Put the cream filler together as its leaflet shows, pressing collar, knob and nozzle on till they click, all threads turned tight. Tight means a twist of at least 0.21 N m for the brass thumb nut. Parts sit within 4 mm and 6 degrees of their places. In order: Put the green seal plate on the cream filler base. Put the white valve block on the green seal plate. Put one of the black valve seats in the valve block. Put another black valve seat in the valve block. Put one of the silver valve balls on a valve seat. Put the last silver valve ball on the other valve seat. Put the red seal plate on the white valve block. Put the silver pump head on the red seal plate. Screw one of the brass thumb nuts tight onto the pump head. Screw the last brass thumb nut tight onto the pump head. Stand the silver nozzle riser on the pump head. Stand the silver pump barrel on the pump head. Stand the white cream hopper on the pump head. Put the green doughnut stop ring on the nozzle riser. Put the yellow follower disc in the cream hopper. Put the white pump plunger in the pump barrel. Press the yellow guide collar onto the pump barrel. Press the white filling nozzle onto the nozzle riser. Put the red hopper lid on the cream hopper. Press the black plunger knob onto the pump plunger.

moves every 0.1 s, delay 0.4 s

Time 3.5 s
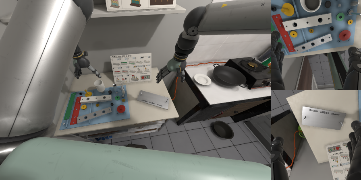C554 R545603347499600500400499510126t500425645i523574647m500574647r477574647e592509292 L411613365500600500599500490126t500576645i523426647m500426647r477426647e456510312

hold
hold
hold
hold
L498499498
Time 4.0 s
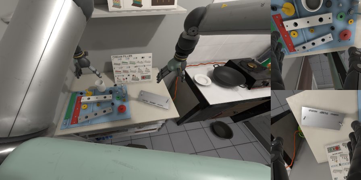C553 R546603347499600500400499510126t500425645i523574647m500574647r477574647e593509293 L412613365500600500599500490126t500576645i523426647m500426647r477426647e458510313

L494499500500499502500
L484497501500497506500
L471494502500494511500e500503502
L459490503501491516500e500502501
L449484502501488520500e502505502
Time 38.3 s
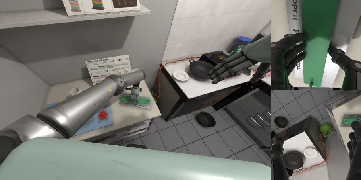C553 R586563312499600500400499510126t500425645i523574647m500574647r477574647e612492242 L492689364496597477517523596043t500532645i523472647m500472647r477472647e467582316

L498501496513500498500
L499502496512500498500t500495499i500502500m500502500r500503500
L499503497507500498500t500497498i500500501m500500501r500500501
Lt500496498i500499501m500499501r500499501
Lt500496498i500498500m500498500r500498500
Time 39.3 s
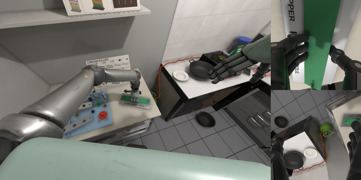C553 R586564312499600500400499510126t500425645i523574647m500574647r477574647e613492242 L492690363500600498517502598036t500531645i523478645m500477645r477477645e444575325

Lt500513500i500485501m500488501r500487501
Lt500508500i500495500m500496500r500495500
Lt500502500i500501500r500501500
Lt500499500
Lr500501500
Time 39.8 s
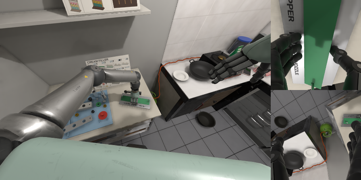C553 R586563312499600500400499510126t500425645i523574647m500574647r477574647e613492241 L492691362500600499517501598059t500538644i523461647m500461647r477462647e443576324

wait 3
L499497499
L499490499
L497481498
L491470497500499500500
L484463496500498500500
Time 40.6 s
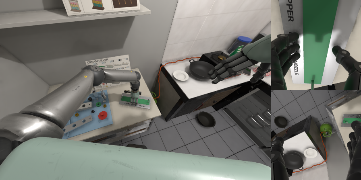C553 R586563312499600500400499510126t500425645i523574647m500574647r477574647e613492241 L492691362500600500517500598065t500542644i523460647m500460646r477460647e443576324

L473465495500497500500
L462471493500497500500t500501500i500498500m500498500r500498500
L454481491500496500500t500502500
L450488490499495500500r500498500
L449491490499495500500
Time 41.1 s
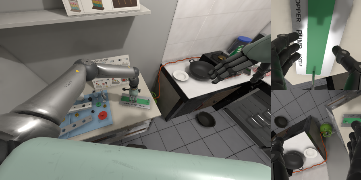C553 R586564312499600500400499510126t500425645i523574647m500574647r477574647e612492241 L488679361500600500516500599065t500542644i523460647m500460646r477460647e434568327

L448491490500495500500
L448491490500495500500
L448491490500495500500
L447491490499495500500
L448492490499495500500
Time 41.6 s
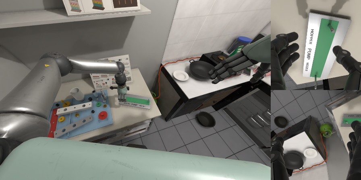C553 R586563312499600500400499510126t500425645i523574647m500574647r477574647e613492241 L464668357500600500508500600068t500543644i523458647m500458646r477458647e409560324

L449491491500495500500
L450491491500495500500e468492476
L449491490500495500500e469491474
L450491490500495500500
L449491490500495501500
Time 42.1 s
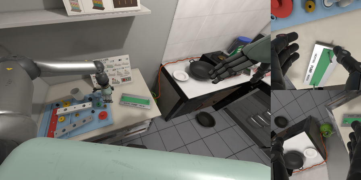C553 R586563312499600500400499510126t500425645i523574647m500574647r477574647e613492241 L436664352500600500498500600068t500544644i523458647m500458646r477458646e384556312

L449491490500495501500
L450492490500495500500
L449491491500495500500
L450491491500495500500
L451491491500495500500
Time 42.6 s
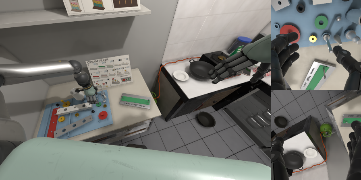C553 R587563312499600500400499510126t500425645i523574647m500574647r477574647e613492242 L408659348500600500489500599068t500544644i523458647m500458646r477458646e367553296

L450492490500495501500
L451495491500495501500
L455505491500495500500
L462517492500496500500e497502495
L475527495500497501500
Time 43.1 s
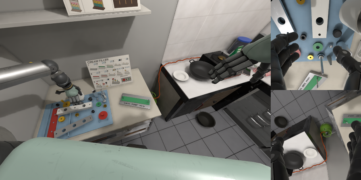C553 R587563312499600500400499510126t500425645i523574647m500574647r477574647e613492242 L380655343501600500479500598068t500544644i523458647m500458646r477458646e356553279

L487533498
L495536498
L500534498
L501527498
L501519498
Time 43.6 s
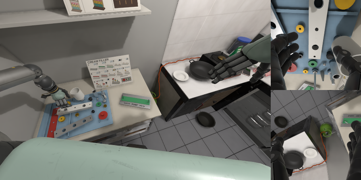C553 R587563312500600500400500510126t500425645i523574647m500574647r477574647e614492242 L358661339500600500471500596068t500544644i523458647m500458646r477458646e354554274

L501509499
hold
hold
hold
hold
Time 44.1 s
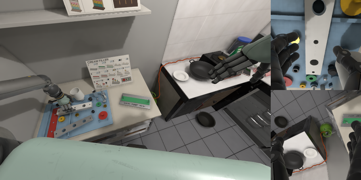C553 R587563312500600500400500510126t500425645i523574647m500574647r477574647e613492242 L356678338500600500471500596068t500544644i523458647m500458646r477458646e357559279

hold
L502498499
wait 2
L501505500
L501512500500499500500
L501516499
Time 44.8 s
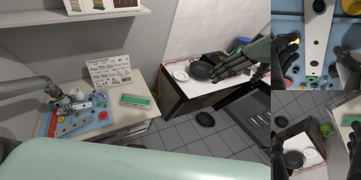C553 R587563312500600500400500510126t500425645i523574647m500574647r477574647e613492242 L357678339500600500471500596068t500544644i523458647m500458646r477458646e357559279

L501518500t500498500i500502500m500502500r500502500
L500516499500500500500t500494500i500505500m500505500r500505500
L500512499t500491500i500509500m500509500r500509500
L501506499t500489500i500511500m500511500r500511500
Lt500499500i500501500m500501500r500501500
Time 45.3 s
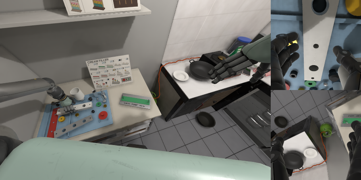C553 R587563312500600500400499510126t500425645i523574647m500574647r477574647e613492242 L357683339500600500470500595068t500544644i523458647m500458646r477458646e358562282

Lt500493499i500502499m500502499r500503499
Lt500483496i500507498m500508498r500508498
Lt500472492i500514497m500514497r500514497
Li500514497m500514497r500514497
Lt500472491i500516497m500517497r500517497
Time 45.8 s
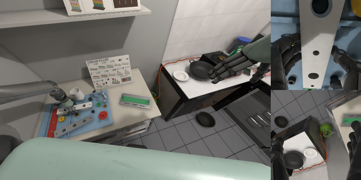C553 R587563312500600500400499510126t500425645i523574647m500574647r477574647e613492242 L357689339500600500470500595053t500536645i523466647m500466647r477466647e360564284

Li500517497
hold
Li500516497
L501497499
L501489499e499492500
L500479499
L501467500
L501457498
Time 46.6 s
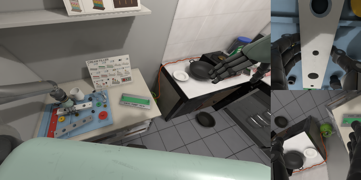C553 R587563312500600500400500510126t500425645i523574647m500574647r477574647e613492242 L357689339500600500470500595048t500533644i523468646m500467646r477467646e360564284

L502452499
L504454499
L512456502500501500500
L522460503500502500500
L535471505500504499500
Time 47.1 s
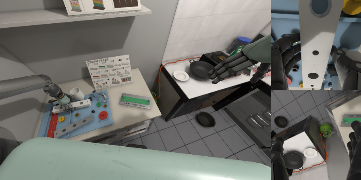C553 R587563312500600500400500510126t500425645i523574647m500574647r477574647e614492241 L357674339500600500470500595048t500533644i523468646m500467646r477467646e357558279

L546482507500505499500
L551493508500505500500
L553499508500505500500e512495526
L553501507500505499500e515495528
L553500507500505499500
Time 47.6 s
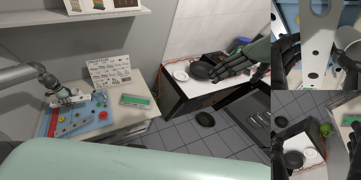C553 R587563312500600500400500510126t500425645i523574647m500574647r477574647e614492242 L368656341501600501474500597048t500533644i523468646m500467646r477467646e354553274

L552501507500505499500
L552500507500505499500
L552500508500505499500
L552501507500506499500e527500531
Re499500503 L552500508500506499500e529500531
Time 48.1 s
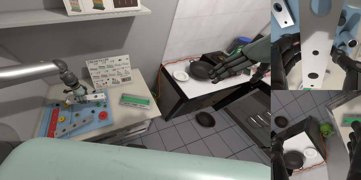C553 R587563312500600500400500510126t500425645i523574647m500574647r477574647e613492241 L396657346501600500483500599048t500533644i523468646m500467646r477467646e361552287

L551500507500505499500e531502529
L552500507501505499500e533501528
L551501507501505499500
L551501508500505499500
L552500508500505499500
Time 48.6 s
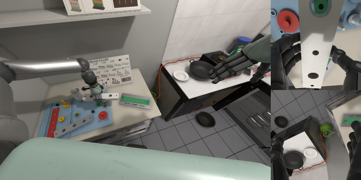C553 R586563312500600500400500510126t500425645i523574647m500574647r477574647e613492241 L425658351503600500494500600048t500533644i523468646m500467646r477467646e374552303

L552500508501505499500
L550501507500505499500
L550500507500505499500
L549500507501505500500e547503515
L550501507501505499500e549502513
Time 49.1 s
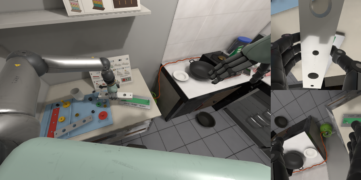C553 R586564312500600500400500510126t500425645i523574647m500574647r477574647e613492241 L454660356504600500503500600048t500533644i523468646m500467646r477467646e393555318

L548501507500505499500
L539506506500504499500
L530513504501503499500
L516515502501502500500
L504513500
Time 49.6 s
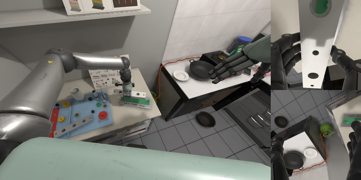C553 R586563312500600500400499510126t500425645i523574647m500574647r477574647e613492241 L481662360505600499513500599048t500533644i523468646m500467646r477467646e418557326

L499508499
hold
hold
hold
hold
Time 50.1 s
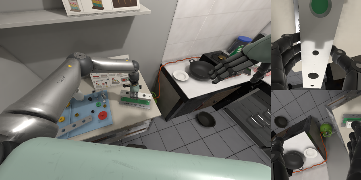C553 R586563312499600500400499510126t500425645i523574647m500574647r477574647e612492241 L492670362505600499517500599048t500533644i523468646m500467646r477467646e433563327

hold
L497497498
hold
hold
hold
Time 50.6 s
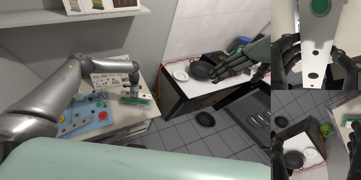C553 R586563312499600500400499510126t500425645i523574647m500574647r477574647e613492241 L493670362505600499517500599048t500533644i523468646m500467646r477467646e433563327

hold
L499498499
L498500499
L497501499500501499500
L497502499499501499500
L497502499
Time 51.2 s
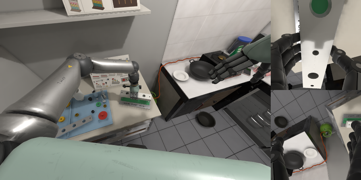C553 R586563312499600500400499510126t500425645i523574647m500574647r477574647e613492241 L492670362505600499517500599048t500533644i523468646m500467646r477467646e433563327

L498501499
L499500499
L499500498
L499501498
L499501499
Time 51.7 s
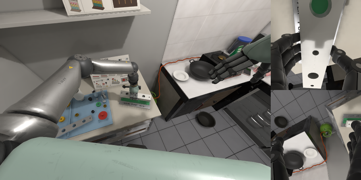C553 R586563312499600500400499510126t500425645i523574647m500574647r477574647e613492241 L492672362506600498518501598048t500533644i523468646m500467646r477467646e433564327

L499501499
hold
hold
hold
L500501497
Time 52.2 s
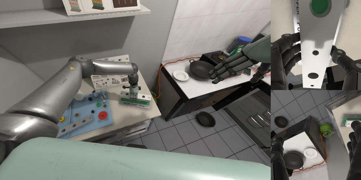C553 R586563312499600500400499510126t500425645i523574647m500574647r477574647e613492241 L492674362506600498518501598048t500533644i523468646m500467646r477467646e433566327

L500504496
L498503499
L496501502
L498500502
L501499500
L499498497
